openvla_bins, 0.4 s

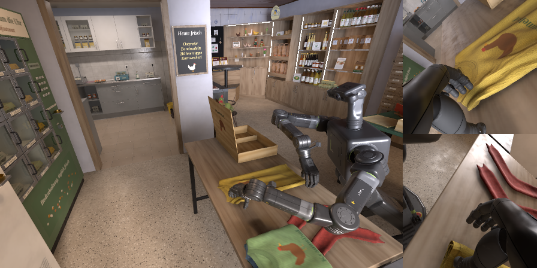R 594 257 1053, 3 84 53, 23 51 -83, 60, tips 15 9 125, 21 84 126, 4 84 126, -13 85 121, -28 87 109. L 198 333 943, 1 85 53, 34 50 -80, 60, tips 15 -9 124, 21 -85 126, 4 -84 125, -13 -85 121, -27 -86 109. Base. Camera 1543, -6 -91 -42

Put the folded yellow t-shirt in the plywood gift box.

112 84 120 120 162 143 180 128 128 128 128 128 128 128 128 128 128 128 128 128 130 127 140 89 106 118 97 105 181 128 128 128 128 128 128 128 128 128 128 128 128 128 128 128 128 128 128
